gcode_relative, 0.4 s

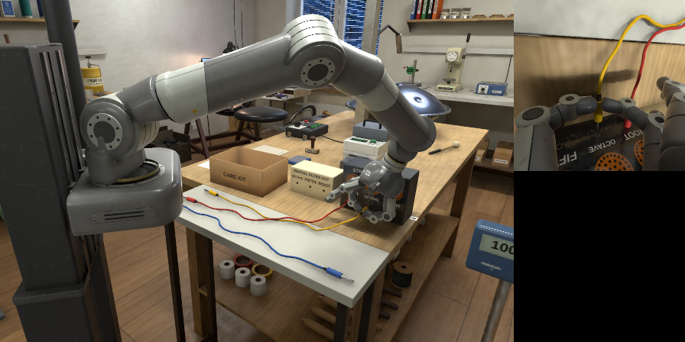R 666 92 37, -23 30 -93, -57 73 38, 5, tips 0 -16 157, 30 95 176, 0 12 159, -30 98 176. Base. Camera 172 -726 522, 20 91 -36, 98 -22 0

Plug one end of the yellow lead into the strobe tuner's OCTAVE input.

G91 G1 X12.0 Y9.1 Z0.5 A0.8 B-0.9 C0.2 S0.0
